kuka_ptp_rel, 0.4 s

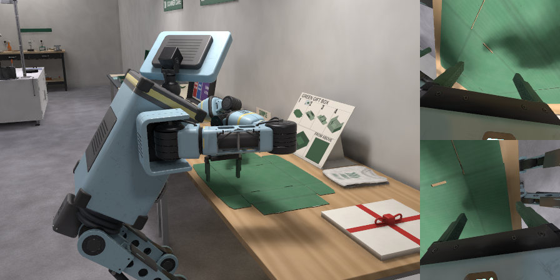R joints 123 21 -93 132 89 -87 21, 318 -48 848, 0 0 -100, -100 0 0, 110. L joints 91 50 -52 114 99 -87 -1, 454 160 882, -10 -51 -85, 85 40 -34, 110. Torso joints 335. Base. Camera -182 -1409 1404, 30 91 -27, 95 -32 -1

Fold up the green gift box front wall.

R: PTP_REL {A1 -0.17, A2 0.02, A3 -0.16, A4 -0.03, A5 -0.19, A6 0.09, A7 -0.05}
L: PTP_REL {A1 11.25, A2 -5.16, A3 -14.91, A4 -2.57, A5 -2.29, A6 3.65, A7 -6.61}
SET_torso({t1 1.2})
